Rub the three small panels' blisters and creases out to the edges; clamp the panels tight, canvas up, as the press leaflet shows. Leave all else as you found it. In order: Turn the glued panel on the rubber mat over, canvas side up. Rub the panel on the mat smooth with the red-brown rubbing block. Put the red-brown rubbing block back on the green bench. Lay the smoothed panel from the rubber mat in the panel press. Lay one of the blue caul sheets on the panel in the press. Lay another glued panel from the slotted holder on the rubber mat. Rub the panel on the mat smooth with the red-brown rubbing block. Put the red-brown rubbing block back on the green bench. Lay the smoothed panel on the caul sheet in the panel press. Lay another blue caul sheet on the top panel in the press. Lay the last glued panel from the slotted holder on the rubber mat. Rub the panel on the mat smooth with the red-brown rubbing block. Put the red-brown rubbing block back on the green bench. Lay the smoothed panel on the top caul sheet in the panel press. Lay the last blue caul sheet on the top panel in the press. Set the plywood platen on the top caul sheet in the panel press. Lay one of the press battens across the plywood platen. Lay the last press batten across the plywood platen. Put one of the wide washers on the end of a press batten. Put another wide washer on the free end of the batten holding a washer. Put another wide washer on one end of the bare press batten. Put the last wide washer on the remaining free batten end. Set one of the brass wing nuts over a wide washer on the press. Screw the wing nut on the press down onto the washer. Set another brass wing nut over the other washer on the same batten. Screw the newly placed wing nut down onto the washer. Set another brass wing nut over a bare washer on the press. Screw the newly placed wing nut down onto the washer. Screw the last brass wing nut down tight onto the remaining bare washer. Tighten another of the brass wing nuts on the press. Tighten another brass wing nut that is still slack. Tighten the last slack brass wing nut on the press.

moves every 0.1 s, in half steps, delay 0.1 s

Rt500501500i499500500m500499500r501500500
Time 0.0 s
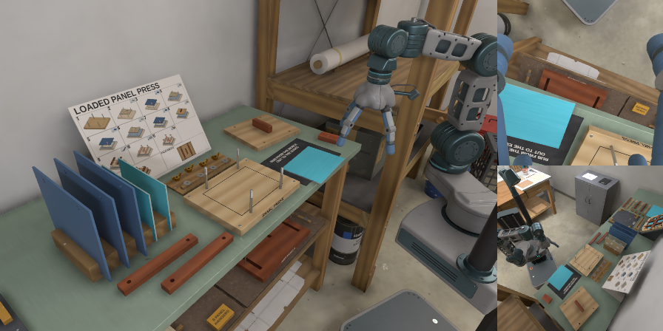C533 R585613470500600500412500453160t500407658i593500658m500593658r407500658e655557479

R491510514499518499500t500512500i488500500m500488500r512500500
R475524537499548499500
R463536554499568496500t500511499i489500499m500489499r511500499
R460540560499574496500t500510499i490500499m500490499r510500499
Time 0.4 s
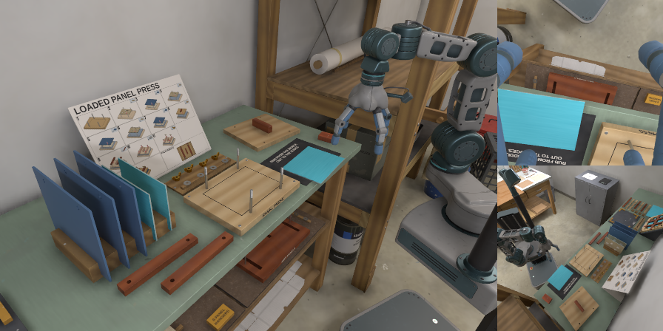C533 R582617475501600499404501474146t500418658i583500658m500583658r417500658e653557479

R457540559500574497500t500511500i489500500m500489500r511500500
R454538562502574496500t500513500i488500500m500488500r512500500
R454540565502574496500t500513500i488500500m500488500r512500500
R454544565502574496500t500512500i488500500m500488500r512500500e443520524
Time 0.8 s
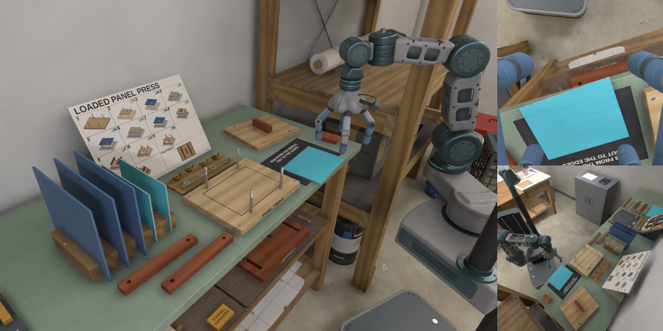C533 R572626490504600497406505534116t500434657i569500658m500569658r431500658e640559482

R453546566502574496500t500512500i488500500m500488500r512500500
R451546571503574494500t500512500i488500500m500488500r512500500
R447550572503574494500t500505500i488500500m500488500r512500500
R447552575503572494500t500505500i495500500m500495500r505500500
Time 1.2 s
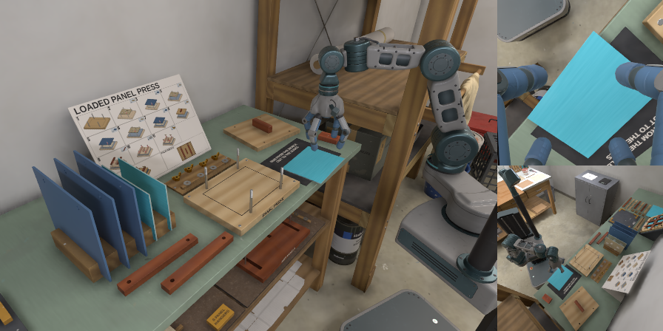C533 R563635502507600495432508573091t500447657i557500658m500557658r443500658e630563487

R444554580504572493500t500503500i495500500m500495500r505500500
R441556583504572493500t500504499i495500499m500495499r505500499
R454544562503554494500t500509498i486500497m500486497r514500497
R479520530503526497500t500503499i495500499m500495499r505500499
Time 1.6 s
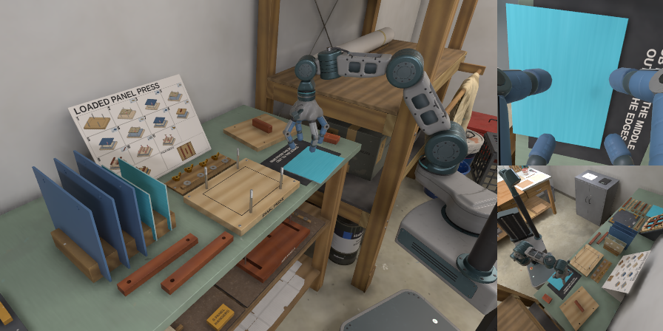C533 R551647519510599493478509597080t500451657i550500657m500550657r450500657e613571495

Rt500498501i502500501m500502501r498500501
hold
hold
R500520500
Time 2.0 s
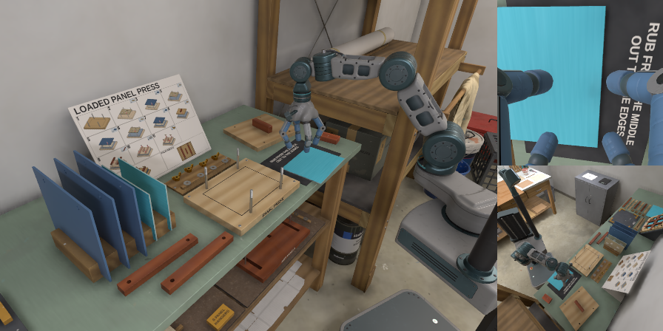C533 R550648521510599493484508598079t500451657i549500658m500549658r451500658e609574496

R501538499r499500500
R501548499
R500544500
R500536500
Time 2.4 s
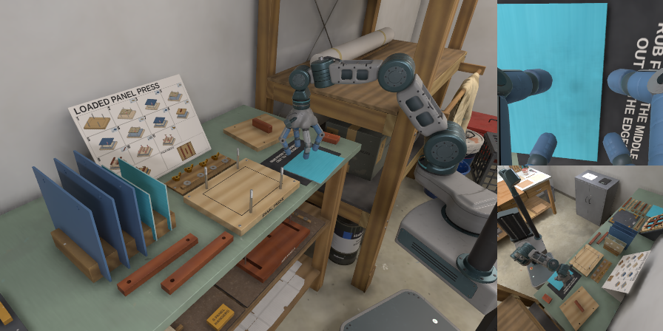C533 R550657521510599493484508598080t500451657i549500658m500549658r451500658e608576497

R501528499
R509516492
R517504486
R522504482
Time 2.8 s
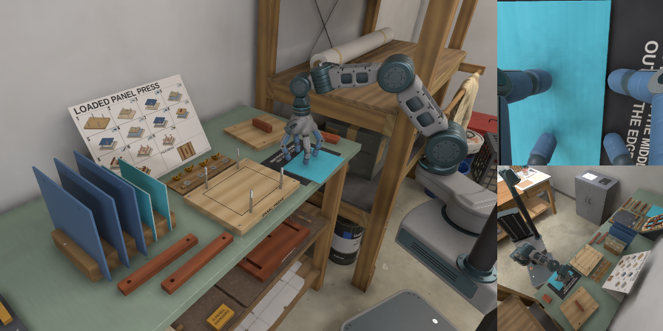C533 R551660519509599494484508598080t500451657i550500658m500550658r451500658e609575496

R522504482
R522504482499500499500
R522500482
R513484491i498500500
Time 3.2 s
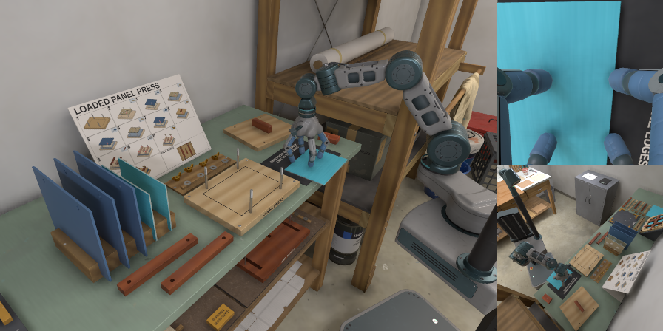C533 R555660516509599494484507598081t500451657i550500658m500550658r451500658e613572495

R501464499m500498500e507498502
R491452505i499500500m500499500
R493456507
R496472504
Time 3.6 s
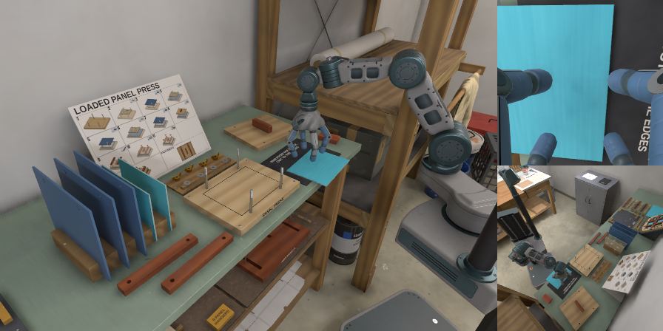C533 R555653517509599493484508598080t500451657i549500658m500549658r450500658e614572495

hold
hold
hold
R497498506506518519500t500506500i494500500m500494500r506500500
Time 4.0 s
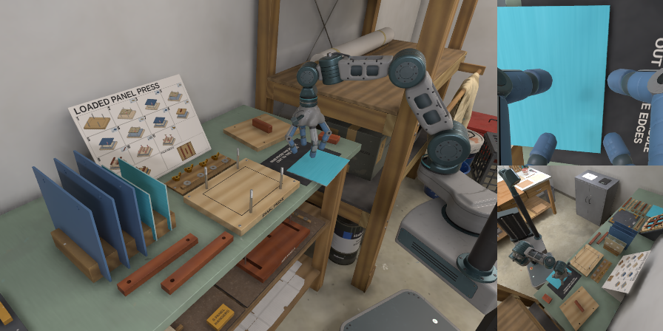C533 R555650517510599493484508598080t500451657i549500658m500549658r450500658e614571495

R494496511511538539500t500512500i488500500m500488500r512500500
R498492513513546549500t500512500i488500500m500487500r512500500
R495494513510544548500t500512500i487500500m500487500r513500500
R493496512506540547500t500512500i487500500m500487500r513500500
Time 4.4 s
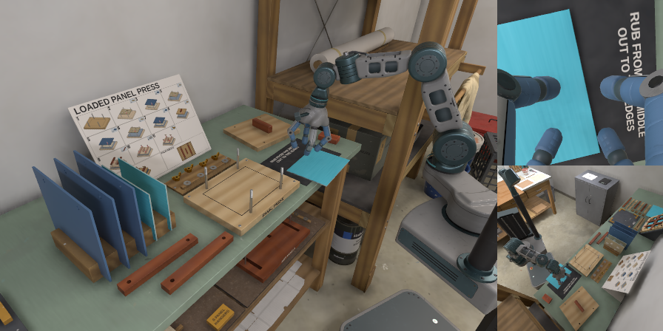C533 R553650519483599501508500600057t500462658i539500658m500538658r461500658e626566493

R494494514503538547500i491500500m500492500r509500500
R497494514500536547500t500507497i489500496m500489496r511500496
R495496513500532547500t500504500i496500500m500496500r505500500
R494498511497528547500t500507498i489500496m500489496r511500496
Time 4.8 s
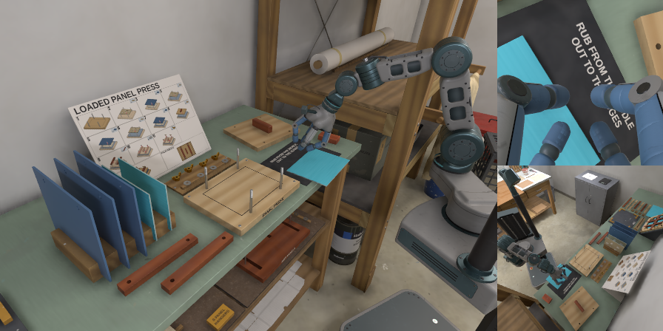C533 R550649522450586512536507593032t500474656i525500656m500525656r475500656e643561489

R493498512496526545500t500513495i480500491m500480491r520500491
R494498514494524544500t500502499i497500499m500497499r503500499
R495498513493522542500t500495503i507500504m500507504r493500504
R494498511492520544500t500492504
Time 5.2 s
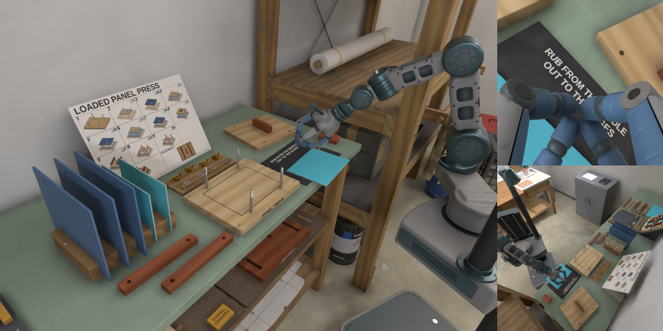C533 R548648525429567520547525585020t500479655i518500654m500518654r482500654e648561489

R493498512492518544500
R491500511492514541500
R491498514492512541500e485524522
R491498514492512544500i501500500m500501500r499500500e479528525
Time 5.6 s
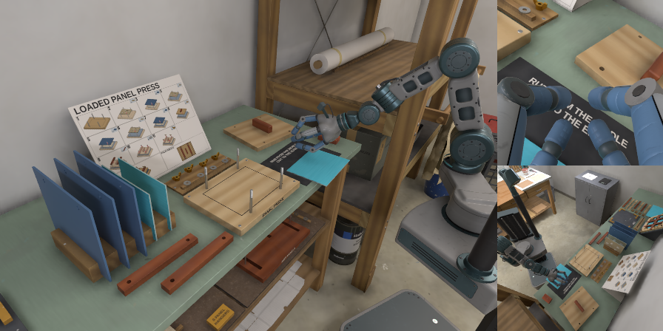C533 R546647527416548524547542578031t500475657i524500658m500525658r475500658e647562491

R491498514492510544500e471536533
R490498512493508545500e465544538
R487498515491508546500e467562544
R488498517491506546500
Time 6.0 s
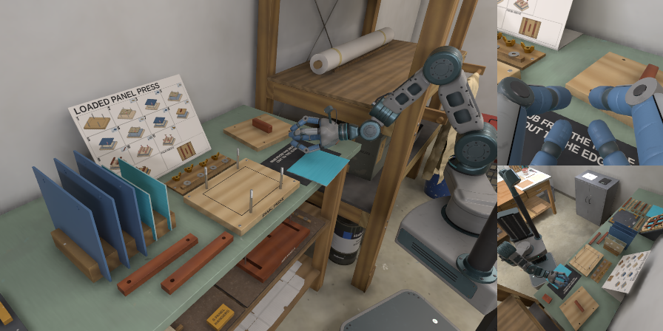C533 R544646530407521529536561571032t500475657i525500658m500525658r475500658e641570498

R490498515493504542500
R495500510498502527500
R497498503
hold
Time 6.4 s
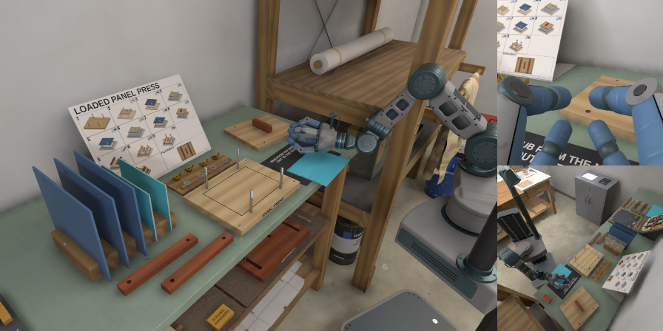C533 R542645533405500531522571567032t500475657i525500658m500525658r475500658e637584505

hold
hold
B497500499
B488500495
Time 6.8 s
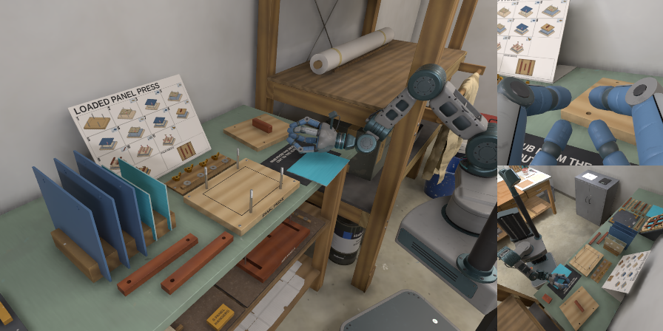C533 R542645533405500531522571568032t500475657i525500658m500525658r475500658e637585505

B476500490
B464501484
B454501480
B446501478
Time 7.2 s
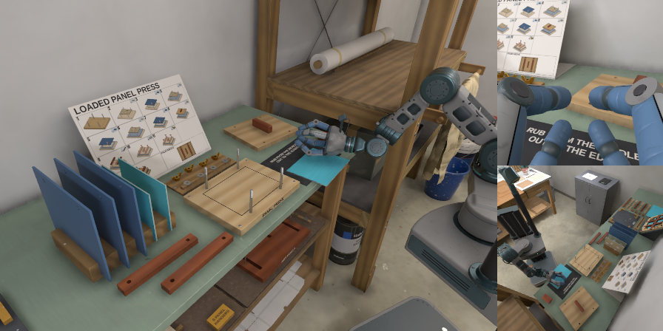C533 R554645525406500535525570567032t500475657i525500658m500525658r475500658e648585493

R501498499 B441501477
B438502474
B437502474
B439501476
